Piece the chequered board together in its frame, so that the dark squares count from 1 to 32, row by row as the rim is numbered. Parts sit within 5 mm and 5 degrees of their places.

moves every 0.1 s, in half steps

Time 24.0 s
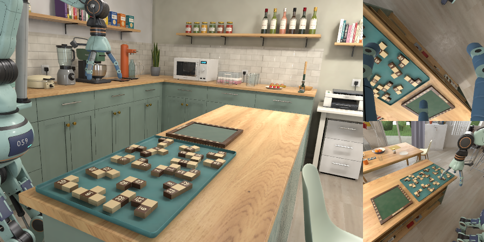C514 R418528529499600500515500599142t500418647i571541647m429541647e335440537

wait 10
B501499502
B502497508
B504494516
B507491525
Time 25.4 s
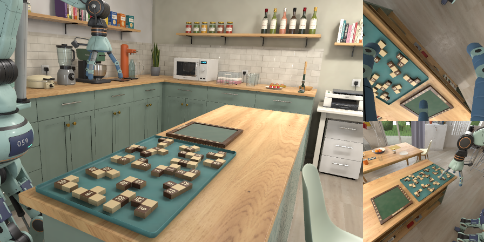C514 R418528530499600500514500599142t500418647i571541647m429541647e336440536

B509488533
B511485540
B513482546
B515480553
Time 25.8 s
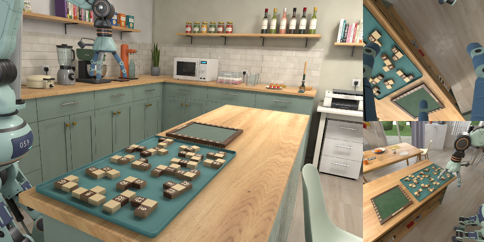C514 R423528536499600500501500600142t500418647i571541647m429541647e340440532

B517478559
B519476565
B520475570
B521474574
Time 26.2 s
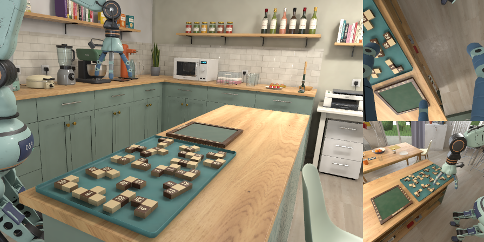C514 R428528546499600500482500598142t500418647i571541647m429541647e348440527

B522472577
B523471579
B524470581
B524471582
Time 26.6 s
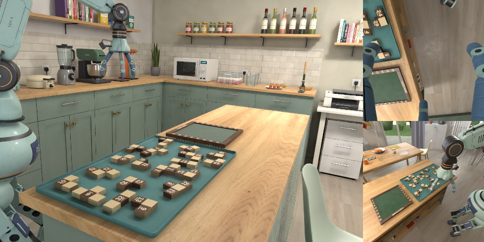C514 R432528558499600500462500592142t500418647i571541647m429541647e358440522

B524471582
B523471582
B523471581
B522472577
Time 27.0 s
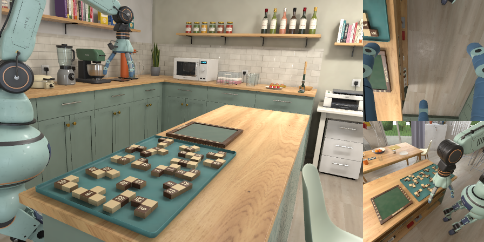C514 R432528575499600499437500578142t500418647i571541647m429541647e370440520

B521473573
B521474570
B519476566
B517478560
